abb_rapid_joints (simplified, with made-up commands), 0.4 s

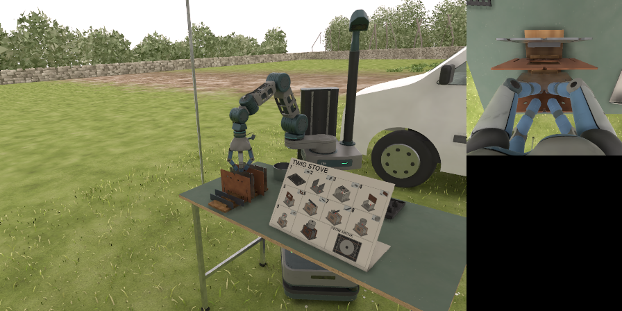R joints 84 -37 21 103 0 56 -53, 342 -447 940, 0 0 -100, 99 11 0, 26, tips 0 -23 157, 23 0 157, 0 22 157, -23 0 157. Torso joints 585. Base. Camera 1747 -310 1479, -94 -12 -32, -11 99 -5
MoveAbsJ [83.7,-37.1,20.8,102.7,0.3,56.4,-52.9], v10, fine, tool0;
g_MoveTo 26.0;
Set_thumb [0.0,-22.6,157.4];
Set_index [22.8,0.0,157.4];
Set_middle [0.0,22.4,157.4];
Set_ring [-22.8,0.0,157.4];
Set_torso [585.3];
Set_base [0.0,0.0,0.0];

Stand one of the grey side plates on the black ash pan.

MoveAbsJ [83.8,-37.2,23.9,104.9,0.2,51.1,-53.3], v80, fine, tool0;
g_MoveTo 14.7;
Set_thumb [0.0,-16.5,157.5];
Set_index [17.8,0.0,157.4];
Set_middle [0.0,17.4,157.4];
Set_ring [-17.8,0.0,157.4];
